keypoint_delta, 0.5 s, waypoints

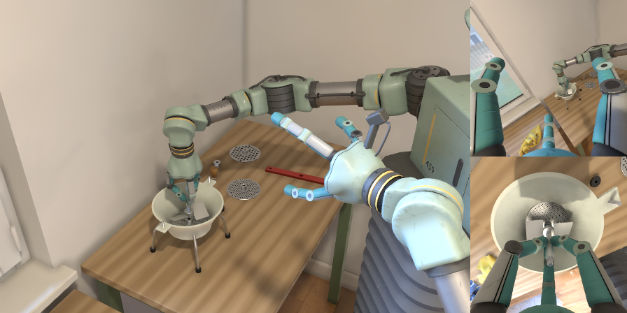R -140 875 1093, 2 100 1, 100 -1 -10, 6, tips 0 -10 145, 9 6 146, -10 6 146. L 109 443 686, -56 7 82, 81 -17 56, 142, tips 0 82 147, 71 -41 147, -71 -41 147. Base. Camera 1050, -1 56 83, 100 1 0

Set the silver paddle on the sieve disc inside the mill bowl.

R500505500492500501508500500t500519488i474485480m525488483 L500500500501500499500500499 B500500500
